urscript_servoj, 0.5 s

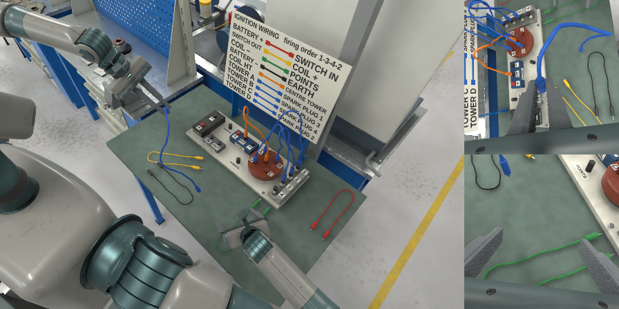R joints 20 71 -66 136 23 -33 30, 412 -213 69, 46 54 -70, 76 -65 0, 120. L joints 116 52 -107 133 94 -49 -25, 505 106 373, 25 -51 -82, -90 19 -39, 14. Torso joints 855. Base. Camera 31 -410 1005, 53 30 -80, 49 -87 1
servoj([0.3484, 1.2425, -1.1469, 2.3733, 0.3983, -0.5813, 0.5187]) # right
rq_move(15) # right
servoj([2.0168, 0.9085, -1.8680, 2.3175, 1.6353, -0.8523, -0.4448]) # left
rq_move(227) # left
set_torso([0.855])
set_base([0.000, 0.000, 0.0000])

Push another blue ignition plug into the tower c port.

servoj([1.7359, 0.6779, -1.8444, 2.3769, 1.2207, -0.6649, 0.2844]) # left
rq_move(255) # left
set_base([0.000, 0.000, -0.0003])
